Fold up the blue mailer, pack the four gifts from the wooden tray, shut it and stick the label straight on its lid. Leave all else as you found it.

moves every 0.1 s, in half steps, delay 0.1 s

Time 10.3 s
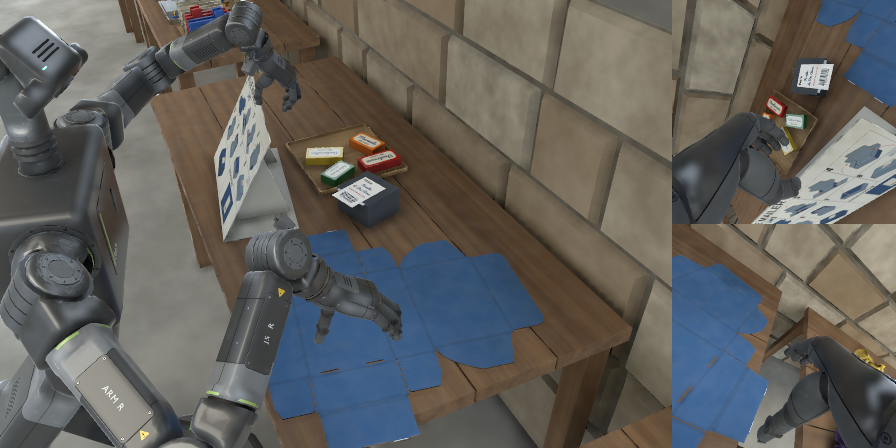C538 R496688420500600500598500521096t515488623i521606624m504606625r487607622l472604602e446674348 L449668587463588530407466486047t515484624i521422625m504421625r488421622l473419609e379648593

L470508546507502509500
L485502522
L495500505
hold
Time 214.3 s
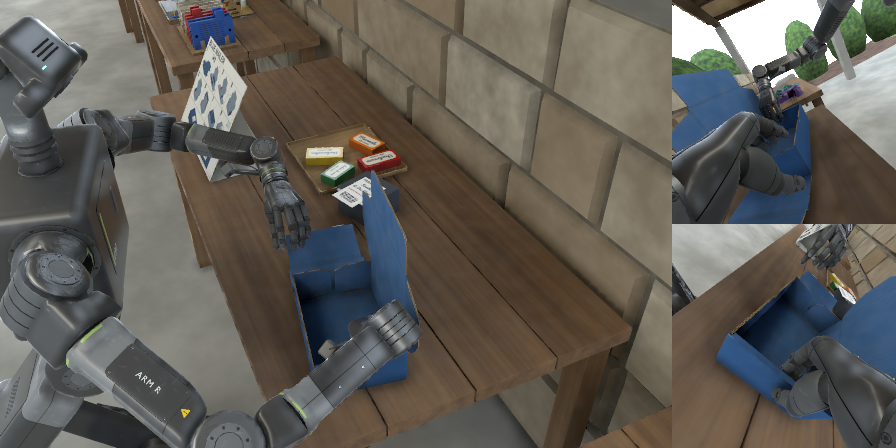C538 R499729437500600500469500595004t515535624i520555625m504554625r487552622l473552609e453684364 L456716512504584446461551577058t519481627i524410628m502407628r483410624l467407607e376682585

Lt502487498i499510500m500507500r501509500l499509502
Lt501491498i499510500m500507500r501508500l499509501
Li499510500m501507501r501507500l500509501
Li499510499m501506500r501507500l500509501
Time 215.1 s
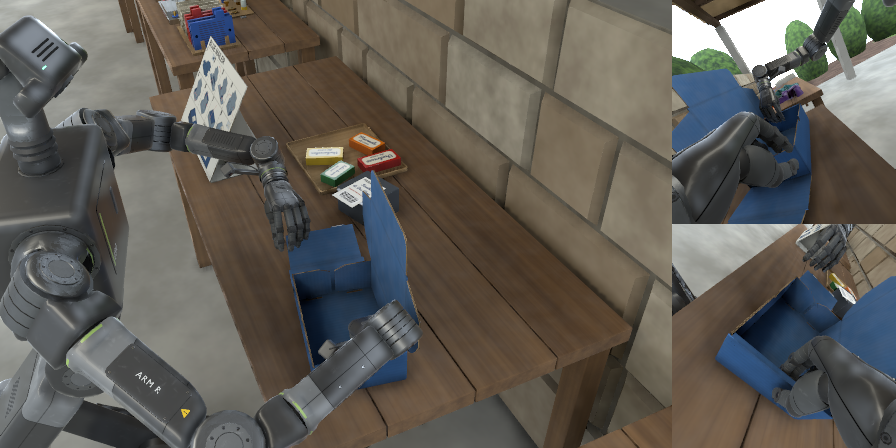C538 R499729437500600500469500595004t515535624i521555625m504554624r488552622l473552609e453684364 L456716513504585447461550577014t520461624i522437628m503427628r486431624l467429610e376682585

Rm500495498r500497499 L525496568505476493500t499497500r500506500l503509499
L533496587507468491500t500496500m500505500r500505500
L538494598509464489500t500497500m500505500r500505500l500506500
L541494602509464489500m500505500r500506500l500505500e474470513
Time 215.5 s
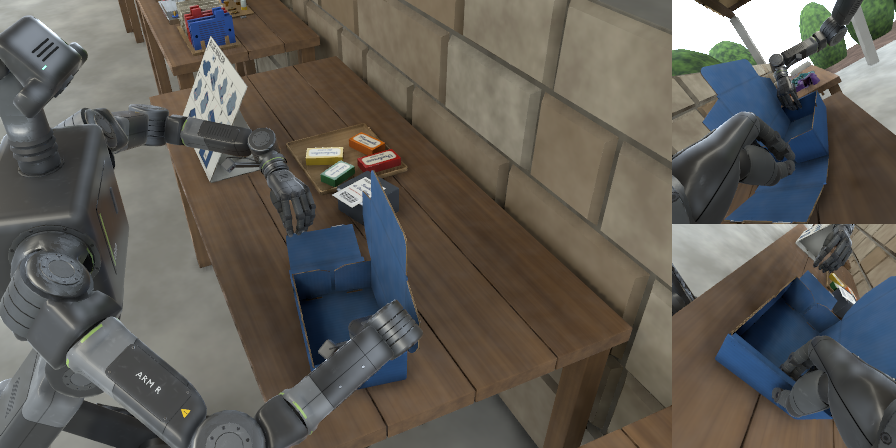C538 R499729437500600500469500595004t515535624i521555625m503554625r488552622l473552609e453684364 L462716526516586451451550572001t515459625i521448626m504439625r487442622l472438609e371678587

L540502598508466489500m500505500r500505500l500505500e481478510
L536514593508468489500m500505500l500506500
L521538571503478490500m500505500
L508562547499488490500t501496498i500503499m500500499
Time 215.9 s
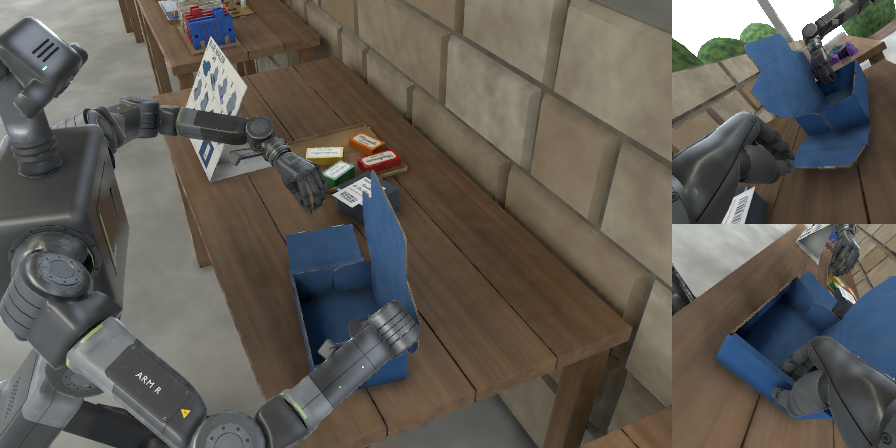C538 R499729437500600500469500595004t515535624i521555625m503554625r487552622l473552609e453684364 L471717546534586462439550561000t515459625i521448626m504445625r487448622l472444609e367675589

L499578524495494491500t502484494i499509497m500502498
L499576510495498493500t501486495i499508497
L501568496495500493500t501496499i499504499m500500501
L502554482
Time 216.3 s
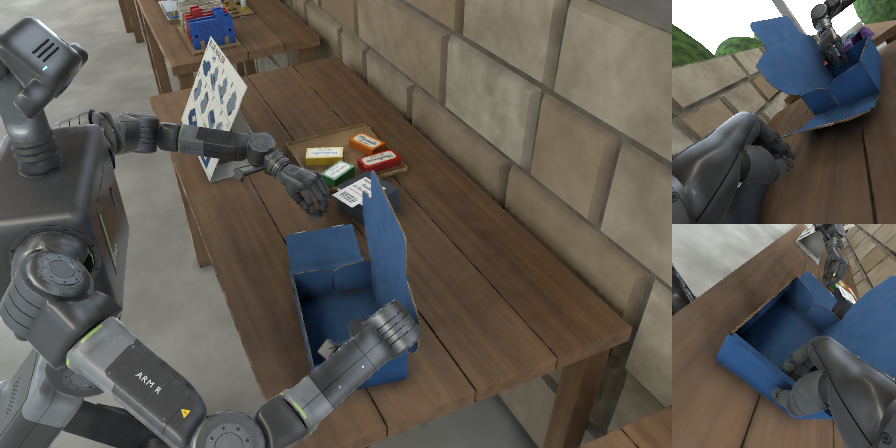C538 R499729437500600500469500595004t515535624i521555625m503554625r487552622l473552609e453684364 L472731554541583462438555556000t514455624i521447626m504447624r487449622l472447609e366685584

L504538470498500498500t501497499e508528483
L509522465498500498500t501497499e508516489
L509510463i500504499
L507502465
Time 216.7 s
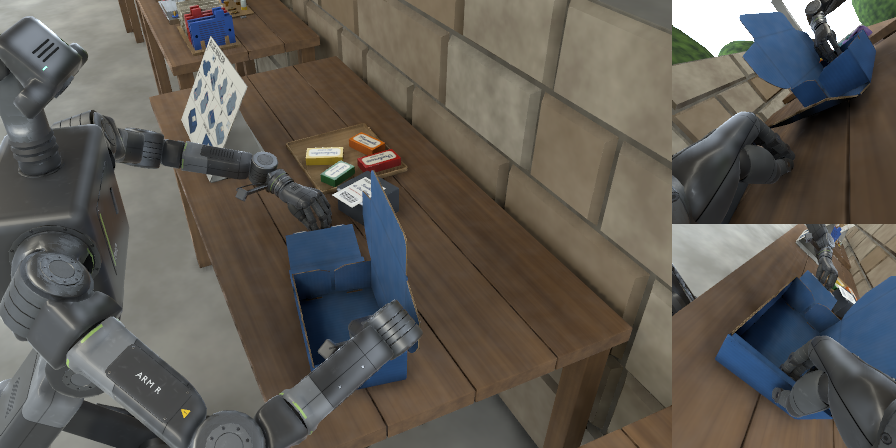C538 R499729437500600500469500595004t515535624i521555625m503554625r487552622l473552609e453684364 L473740549543581460440558555000t514457624i521448626m504447625r487449622l472447609e367692580

L503498474
hold
Li500503499
Lt501497499
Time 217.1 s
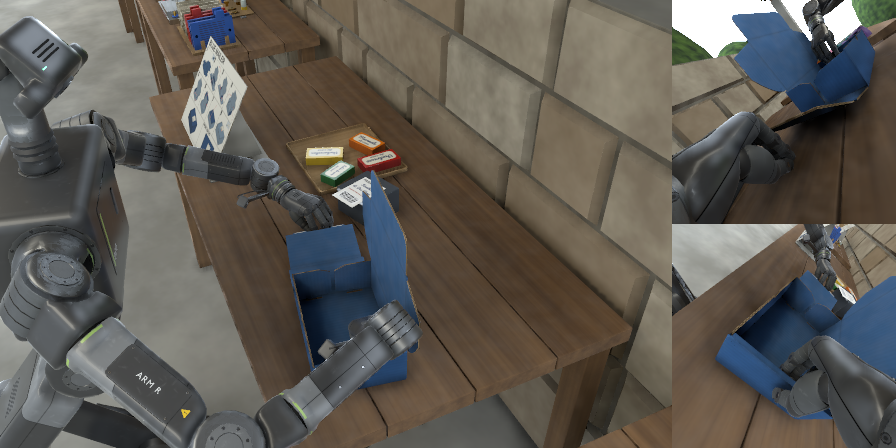C538 R499729437500600500469500595004t515535624i521555625m503554625r487552622l473552609e453684364 L474741544543581460440559555000t514457624i521448626m504447625r487449622l472447609e368693579

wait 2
Lt501497498
hold
Lt501496498
R498504498t500524490i499485494m501493497r501496498 L500494498t501497499i500499500m500499500r500499500l500499500
R500506498t501530487i499482492m501492496r501495498 L499482494499500496500t500508501i501489502m500490501r500489502l498490502
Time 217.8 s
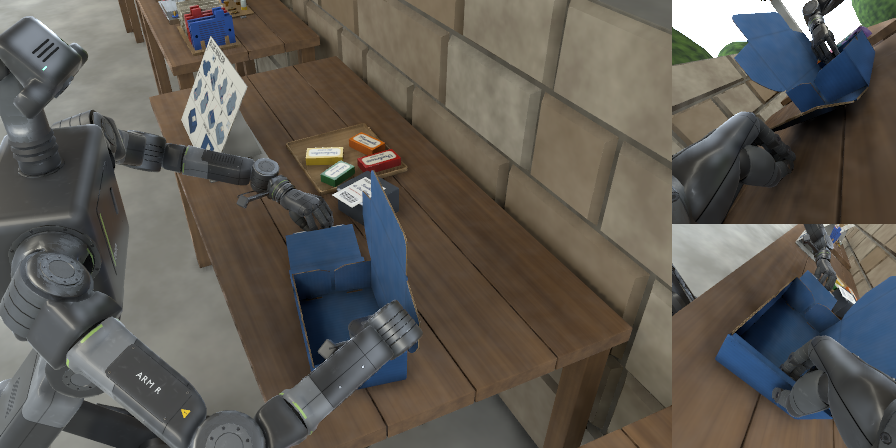C538 R499729437500600500469500595004t515535624i521555625m503554625r487552622l473552609e453684364 L474741544543581460440559555000t514458624i522450626m504447625r487449622l472447609e368693579

R498508498t501530486 L499466490493502491500t500525501i502474502m500480501r499475501l499477502
R498508498t501531486m501491496l500499500 L498450482488506486500t501531500i502469501m500472500r500472500l500473500
L504438472484510484500t501525499i499477498m500478499r501481499l501480499
L505440462484512484500i498485497r501489499l501488498e503526480
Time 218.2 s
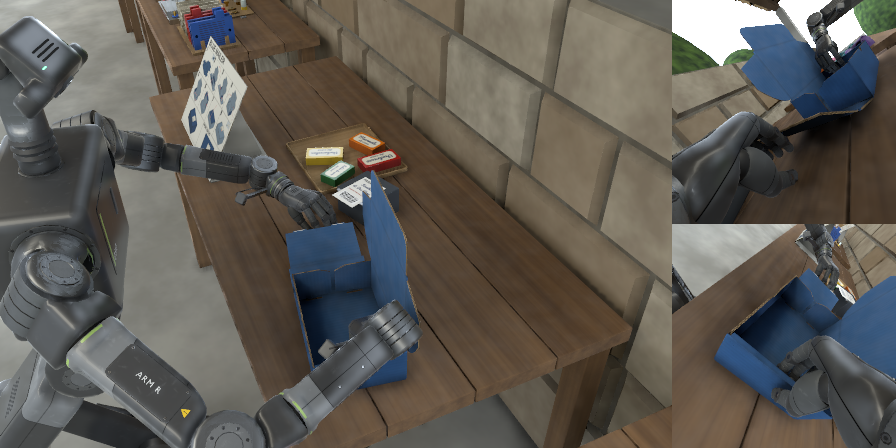C538 R500730437501600500470500595003t516535624i525554625m504553624r488551621l473552609e453684364 L474735542547577456445564553036t514479625i523428628m504428626r486427623l470426612e366694579

Rt500532485i494484493 L510448453484514484500r501494499l502494498e514532474
L513462443482518484500r500497499e526536471
Rt501532485i497483492 L522472438482520484500t500500501i499498499e543536467
Ri501481491 L534490442481522487500l500499500e564538460
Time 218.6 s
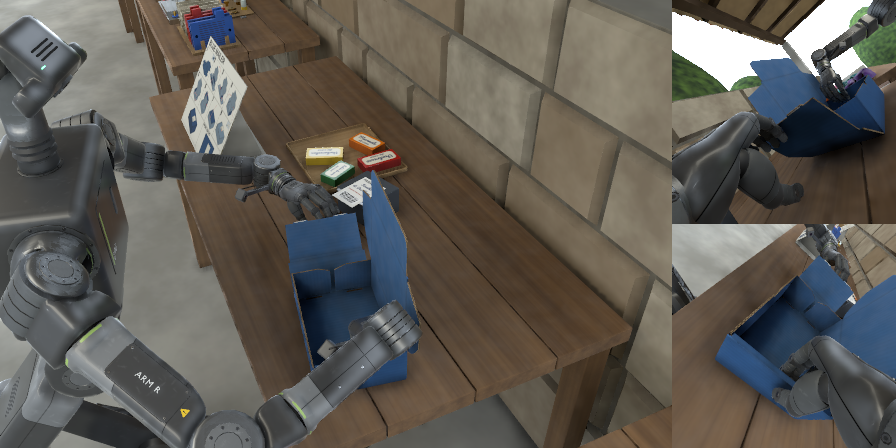C538 R499730437500600500469500595003t514535624i518554625m504553625r488552621l473551609e453684364 L476724533550565442458576549062t515492624i521415625m504415625r488415622l473414609e369699574

L544498443483526490500e578532456
Ri496483492 L535502436487528492500i500499500e578524460
L523500428493528495500i501499500
L515498429494526497500
